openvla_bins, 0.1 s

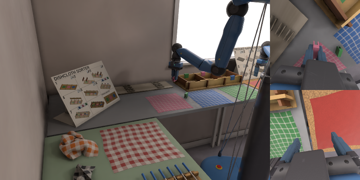R 1002 -128 1682, 0 92 38, 92 -14 36, 93. L 299 -91 1587, -1 93 38, 78 24 -57, 15. Base. Camera 629, 0 -93 -38

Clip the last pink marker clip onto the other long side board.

128 128 128 128 128 128 251 140 125 134 129 136 131 0 128 128 128
